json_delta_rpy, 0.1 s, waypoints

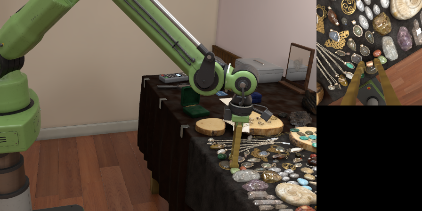R 746 -458 781, 0 1 -100, -39 -92 0, 29. Camera 273 -1256 1311, 25 89 -37, 96 -27 2

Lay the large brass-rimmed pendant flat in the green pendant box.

{"arm": {"position": {"x": -0.6, "y": 0.5, "z": 0.1}, "grip": 0.18}}
